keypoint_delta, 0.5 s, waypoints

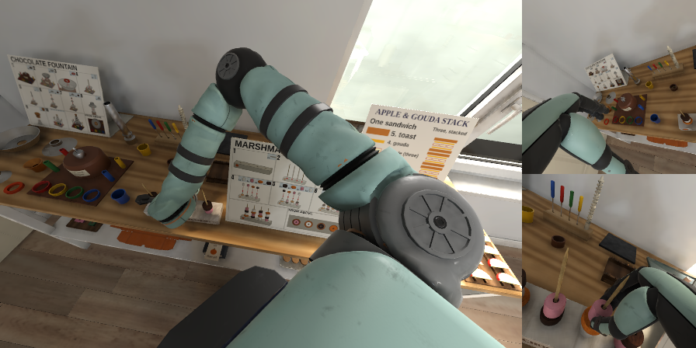R -202 507 292, -31 95 10, 31 0 95, 18, tips 13 23 105, 18 54 106, 3 52 105. L -344 86 117, 0 100 0, 62 0 -78, 81, tips 13 10 103, 18 -89 104, 3 -90 105. Base. Head -39 47. Camera 605, 5 78 63, 100 -7 0

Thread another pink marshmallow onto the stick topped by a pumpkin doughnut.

R501480499497501494502501507t500497500i500504500m500503500 L500500501501500499501500499 B500500500
